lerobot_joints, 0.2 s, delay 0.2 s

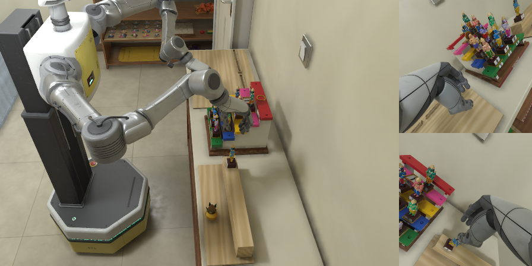R joints 72 71 -61 110 66 -68 51, 705 -294 242, 1 0 -100, 99 13 1, 28, tips 15 28 134, 25 72 135, 6 72 136, -11 73 131. L joints 76 64 -99 132 15 -59 97, 589 123 102, 20 -7 -98, -93 31 -21, 27, tips 15 -29 134, 25 -72 135, 6 -73 135, -11 -73 131. Torso joints 668. Base. Camera 605 -1190 1045, -2 73 -68, 100 4 1
{"right_j1.pos": 71.6, "right_j2.pos": 71.5, "right_j3.pos": -60.9, "right_j4.pos": 109.8, "right_j5.pos": 66.4, "right_j6.pos": -67.7, "right_j7.pos": 51.1, "right_grip.pos": 27, "right_thumb_x.pos": 14.9, "right_thumb_y.pos": 28.3, "right_thumb_z.pos": 134.4, "right_index_x.pos": 25.0, "right_index_y.pos": 72.3, "right_index_z.pos": 135.2, "right_middle_x.pos": 6.0, "right_middle_y.pos": 72.1, "right_middle_z.pos": 135.6, "right_ring_x.pos": -11.2, "right_ring_y.pos": 73.3, "right_ring_z.pos": 131.3, "left_j1.pos": 76.5, "left_j2.pos": 63.7, "left_j3.pos": -99.3, "left_j4.pos": 132.0, "left_j5.pos": 14.8, "left_j6.pos": -58.6, "left_j7.pos": 97.2, "left_grip.pos": 26, "left_thumb_x.pos": 15.0, "left_thumb_y.pos": -28.9, "left_thumb_z.pos": 134.0, "left_index_x.pos": 24.7, "left_index_y.pos": -72.4, "left_index_z.pos": 135.4, "left_middle_x.pos": 6.4, "left_middle_y.pos": -72.8, "left_middle_z.pos": 135.1, "left_ring_x.pos": -11.5, "left_ring_y.pos": -73.2, "left_ring_z.pos": 131.2, "t1.pos": 668.2, "forward.pos": 0.0, "left.pos": 0.0, "turn_left.pos": 0.0}

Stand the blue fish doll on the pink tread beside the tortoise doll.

{"right_j1.pos": 66.3, "right_j2.pos": 73.3, "right_j3.pos": -61.3, "right_j4.pos": 109.6, "right_j5.pos": 63.3, "right_j6.pos": -63.7, "right_j7.pos": 51.4, "right_grip.pos": 27, "right_thumb_x.pos": 14.9, "right_thumb_y.pos": 28.4, "right_thumb_z.pos": 134.4, "right_index_x.pos": 24.9, "right_index_y.pos": 73.0, "right_index_z.pos": 135.2, "right_middle_x.pos": 6.0, "right_middle_y.pos": 72.2, "right_middle_z.pos": 135.5, "right_ring_x.pos": -11.2, "right_ring_y.pos": 72.9, "right_ring_z.pos": 131.3, "left_j1.pos": 76.5, "left_j2.pos": 63.7, "left_j3.pos": -99.4, "left_j4.pos": 132.0, "left_j5.pos": 14.8, "left_j6.pos": -58.7, "left_j7.pos": 97.2, "left_grip.pos": 26, "left_thumb_x.pos": 14.7, "left_thumb_y.pos": -28.2, "left_thumb_z.pos": 134.1, "left_index_x.pos": 24.7, "left_index_y.pos": -71.9, "left_index_z.pos": 135.6, "left_middle_x.pos": 6.4, "left_middle_y.pos": -72.0, "left_middle_z.pos": 135.6, "left_ring_x.pos": -11.5, "left_ring_y.pos": -73.2, "left_ring_z.pos": 131.2, "t1.pos": 668.3, "forward.pos": 0.0, "left.pos": 0.0, "turn_left.pos": 0.0}
